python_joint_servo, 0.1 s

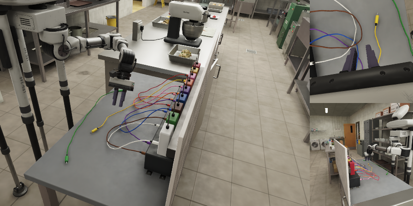R joints -73 85 87 132 76 70 32, 601 -67 111, 2 -50 -86, -100 -2 -1, 23. Torso joints 667. Base. Camera 1002 -885 717, -22 81 -55, 95 31 9
arm.servo_j([-1.270, 1.480, 1.511, 2.296, 1.333, 1.216, 0.563])
arm.gripper.move(0.023)
torso.move(0.667)
base.move(0.000, 0.000, 0.000)

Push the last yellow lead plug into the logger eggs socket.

arm.servo_j([-1.188, 1.462, 1.556, 2.321, 1.345, 1.225, 0.634])
